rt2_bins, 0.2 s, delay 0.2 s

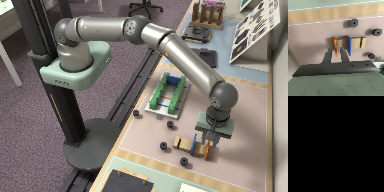R 709 -252 67, 0 0 -100, -100 2 0, 27. Camera 661 -758 754, -25 66 -71, 94 33 -2

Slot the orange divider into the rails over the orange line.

0 128 128 123 128 128 128 255
